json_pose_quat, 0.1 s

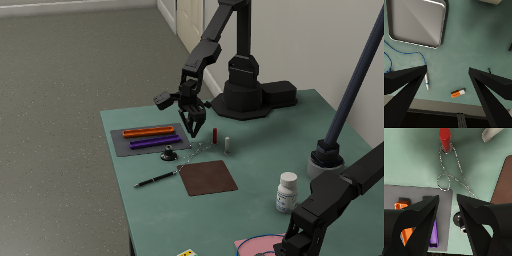R 315 -262 852, 2 -3 -100, -4 100 -3, 28. L 398 597 951, -2 1 -100, -2 100 1, 66. Camera 855 1335 1782, -28 -83 -48, -95 32 0
{"right": {"position": [0.315, -0.262, 0.852], "rotation": [0.009, -0.018, 1.000, -0.014], "gripper": 0.028}, "left": {"position": [0.398, 0.597, 0.951], "rotation": [0.008, 0.010, -1.000, -0.005], "gripper": 0.066}}

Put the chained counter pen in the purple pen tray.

{"right": {"position": [0.337, -0.243, 0.877], "rotation": [0.015, -0.038, 0.999, -0.010]}, "left": {"position": [0.398, 0.597, 0.950]}}
